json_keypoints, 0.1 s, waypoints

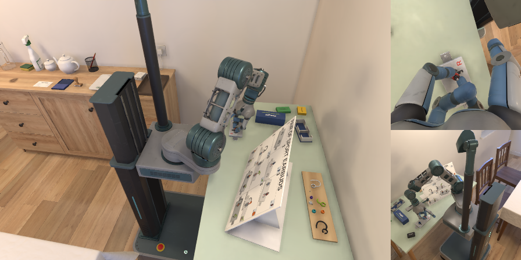R 301 250 41, -27 -13 -95, -42 91 0, 12, tips 0 -15 156, 93 0 158, 0 16 159, 24 0 99. Base. Camera 319 -704 864, -18 73 -66, 98 20 -5
{"arm": {"points": [333.7, 265.7, 155.1, 307.3, 235.6, 40.9, 294.0, 264.3, 40.8], "thumb": [0.0, -15.0, 156.4], "index": [93.2, 0.0, 157.6], "middle": [0.0, 15.6, 158.6], "ring": [23.6, 0.0, 98.6]}, "base": [0.0, 0.0, 0.000]}

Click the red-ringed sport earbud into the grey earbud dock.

{"arm": {"points": [332.0, 266.0, 154.0, 304.4, 240.1, 39.7, 295.9, 258.2, 39.4], "thumb": [0.0, -11.3, 154.9], "index": [93.1, 0.0, 157.6], "middle": [0.0, 9.8, 155.9], "ring": [23.5, 0.0, 99.4]}, "base": [0.1, 0.0, 0.000]}
